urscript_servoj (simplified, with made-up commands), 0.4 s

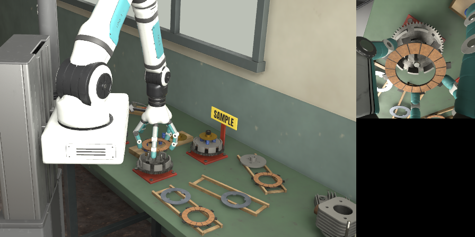R joints -62 35 125 -1 20 50, 255 364 122, 0 0 -100, 98 22 0, 99, tips 0 -58 147, 103 -33 137, 34 46 147, -34 46 147, -103 -34 137. Torso joints 785. Base. Camera 229 -1237 904, 6 92 -39, 100 -5 4
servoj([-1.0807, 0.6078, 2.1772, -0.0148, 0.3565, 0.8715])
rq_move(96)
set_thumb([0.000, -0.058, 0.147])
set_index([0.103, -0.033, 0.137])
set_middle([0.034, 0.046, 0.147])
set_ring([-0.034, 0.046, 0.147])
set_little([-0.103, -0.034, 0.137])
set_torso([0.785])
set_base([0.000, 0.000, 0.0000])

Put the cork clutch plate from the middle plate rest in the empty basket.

servoj([-1.0884, 0.6364, 2.1660, -0.0120, 0.3390, 0.8764])
rq_move(120)
set_thumb([0.000, -0.056, 0.147])
set_middle([0.032, 0.044, 0.146])
set_ring([-0.032, 0.044, 0.146])
